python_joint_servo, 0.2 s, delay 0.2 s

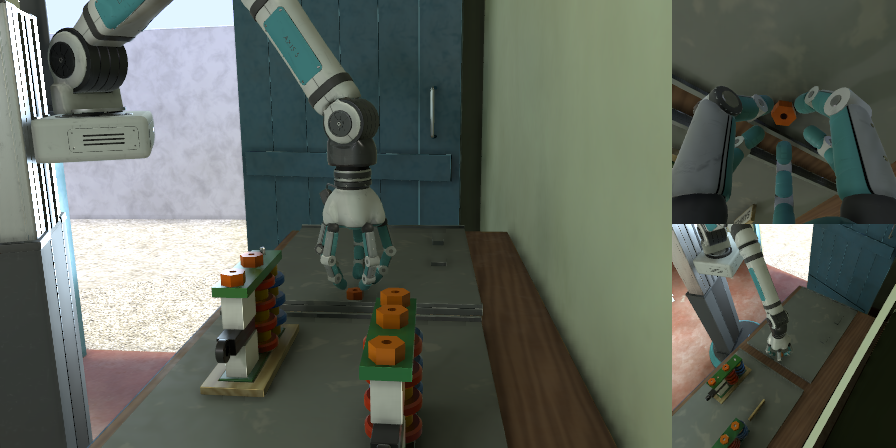R joints 43 52 92 0 36 -1, 481 -389 50, 0 0 -100, 74 -67 0, 45, tips 0 -31 147, 30 -10 147, 18 25 147, -18 25 147, -29 -9 147. Torso joints 771. Base. Camera 213 -1340 358, 24 95 -22, 97 -25 -3
arm.servo_j([0.748, 0.905, 1.604, 0.005, 0.631, -0.015])
arm.gripper.move(0.045)
arm.move_thumb(0.000, -0.031, 0.147)
arm.move_index(0.030, -0.010, 0.147)
arm.move_middle(0.018, 0.025, 0.147)
arm.move_ring(-0.018, 0.025, 0.147)
arm.move_little(-0.029, -0.009, 0.147)
torso.move(0.771)
base.move(0.000, 0.000, 0.000)

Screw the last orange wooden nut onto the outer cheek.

arm.servo_j([0.744, 0.913, 1.605, 0.005, 0.622, -0.011])
arm.gripper.move(0.028)
arm.move_thumb(0.000, -0.025, 0.145)
arm.move_index(0.023, -0.008, 0.144)
arm.move_middle(0.014, 0.018, 0.144)
arm.move_ring(-0.014, 0.018, 0.144)
arm.move_little(-0.022, -0.007, 0.144)
